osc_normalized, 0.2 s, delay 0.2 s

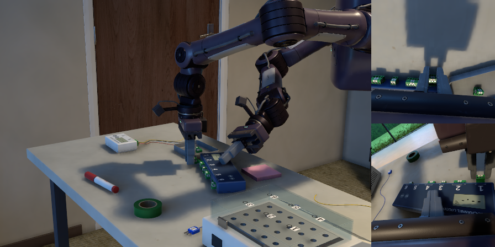R 420 334 45, 57 68 -46, 61 -72 -32, 0. L 521 288 23, 0 0 -100, 35 -94 0, 14. Camera 288 1534 474, 19 -95 -27, -98 -19 0

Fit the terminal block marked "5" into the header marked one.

[0.000, 0.000, 0.000, 0.000, 0.000, 0.000, 1.00, -0.023, -0.011, 0.000, 0.000, 0.000, 0.000, 1.00]
